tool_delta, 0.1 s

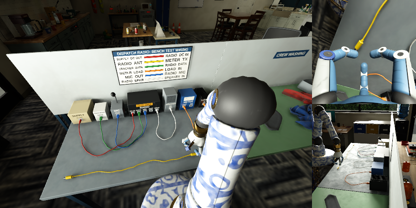R 215 666 366, 2 100 3, -27 -3 96, 32, tips 0 -24 133, 21 12 133, -20 12 133. Base. Head -10 42. Camera 721, 0 67 74, 100 0 0

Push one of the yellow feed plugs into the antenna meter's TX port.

R500484522502502510499t500500500i500500500m500500500 B500500500
